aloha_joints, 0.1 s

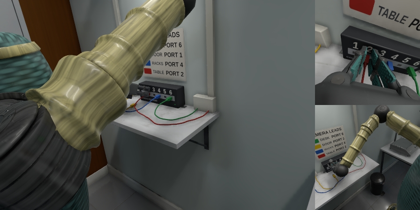R joints 116 -10 60 105 45 80 127, 704 300 73, 91 6 -42, 6 -100 0, 15. Torso joints 559. Camera 41 -528 400, 62 70 -36, 71 -69 -11
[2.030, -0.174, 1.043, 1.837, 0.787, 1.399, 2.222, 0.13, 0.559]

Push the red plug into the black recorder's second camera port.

[2.030, -0.176, 1.045, 1.837, 0.794, 1.408, 2.225, 0.25, 0.560]
